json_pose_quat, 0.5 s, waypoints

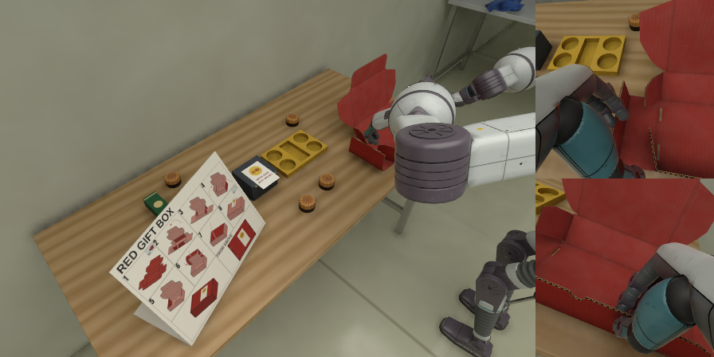R 548 -64 842, 2 27 -96, 100 -2 1, 0, tips 24 49 151, 30 65 152, 7 66 151. L 580 175 922, -8 -38 -92, -87 -43 25, 69, tips 21 -13 153, 30 -102 155, 6 -103 155. Base. Camera 188 1099 1697, 52 -46 -72, -69 -72 -4
{"right": {"position": [0.548, -0.064, 0.842], "rotation": [0.090, -0.708, -0.693, -0.101], "gripper": 0.000, "thumb": [0.024, 0.049, 0.151], "index": [0.030, 0.065, 0.152], "middle": [0.007, 0.066, 0.151]}, "left": {"position": [0.580, 0.175, 0.922], "rotation": [0.186, 0.843, -0.500, 0.063], "gripper": 0.069, "thumb": [0.021, -0.013, 0.153], "index": [0.030, -0.102, 0.155], "middle": [0.006, -0.103, 0.155]}, "base": [0.000, 0.000, 0.000]}

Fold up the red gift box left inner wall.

{"right": {"position": [0.548, -0.063, 0.828], "rotation": [0.091, -0.709, -0.693, -0.095], "thumb": [0.026, 0.076, 0.139], "index": [0.029, 0.050, 0.145], "middle": [0.007, 0.062, 0.150]}, "left": {"position": [0.571, 0.169, 0.918], "rotation": [0.126, 0.747, -0.647, 0.082], "gripper": 0.067, "thumb": [0.021, -0.015, 0.153], "index": [0.030, -0.101, 0.155], "middle": [0.006, -0.102, 0.155]}}
